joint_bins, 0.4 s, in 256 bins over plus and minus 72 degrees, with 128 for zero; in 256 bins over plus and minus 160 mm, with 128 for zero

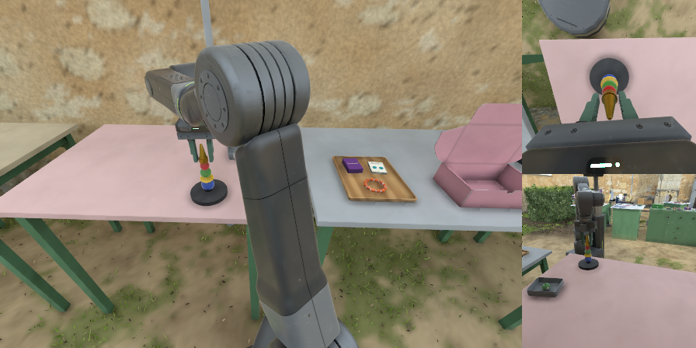R joints -60 29 63 0 88 -145, 378 424 144, -1 0 -100, -42 91 0, 35. Torso joints 273. Base. Camera -89 36 510, 74 31 -59, 39 -92 0

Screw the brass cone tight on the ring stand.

128 127 129 128 127 111 82 128 128 128 128
